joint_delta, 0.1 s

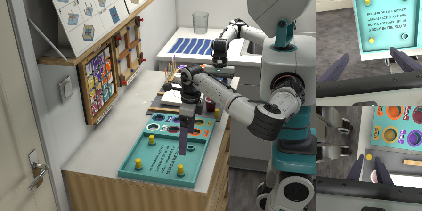R joints 92 46 -86 130 95 -82 -3, 331 -101 94, 1 20 -98, 100 -4 0, 36. L joints 141 75 -124 118 104 -94 40, 381 360 177, 10 0 -100, 0 -100 0, 128. Torso joints 395. Base. Camera 136 1480 953, 26 -84 -48, -96 -26 -6

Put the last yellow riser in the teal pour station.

R475495483498465516497500
